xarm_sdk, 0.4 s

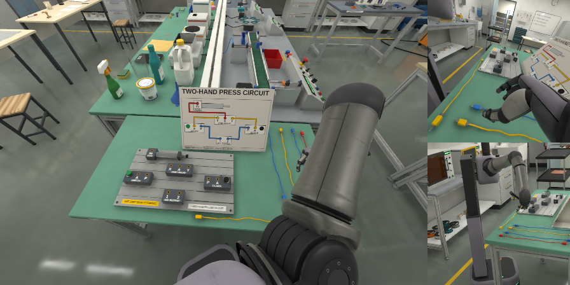R 218 -460 148, -42 41 -81, 69 72 0, 27, tips 13 12 105, 12 67 105, 5 37 62, -9 34 55. Base. Camera 118 -36 670, 56 -27 -79, -44 -90 0
arm.set_servo_cartesian([218.4, -459.8, 147.7, 179.8, -35.7, 136.2])
arm.set_gripper_position(288)
arm.move_thumb(12.8, 11.9, 104.7)
arm.move_index(12.5, 66.9, 105.3)
arm.move_middle(5.3, 36.6, 62.1)
arm.move_ring(-8.6, 33.7, 55.1)
base.move(0.0, 0.0, 0.0)

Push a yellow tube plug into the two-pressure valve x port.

arm.set_servo_cartesian([189.7, -444.0, 64.3, 180.1, -44.6, 147.6])
arm.set_gripper_position(290)
arm.move_thumb(12.8, 11.2, 104.6)
arm.move_index(12.7, 67.3, 105.2)
arm.move_middle(5.4, 36.7, 62.5)
arm.move_ring(-8.6, 33.2, 55.2)
base.move(-0.1, 0.2, 0.0)
